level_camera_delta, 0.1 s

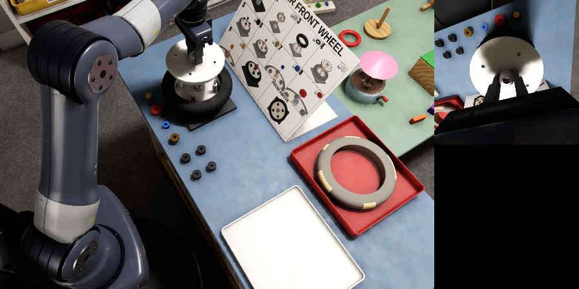R -56 656 622, -1 100 0, -51 0 86, 29. Base. Camera 843, 0 88 47, 100 0 0

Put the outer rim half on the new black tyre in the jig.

R501513500500500500472 B500500500
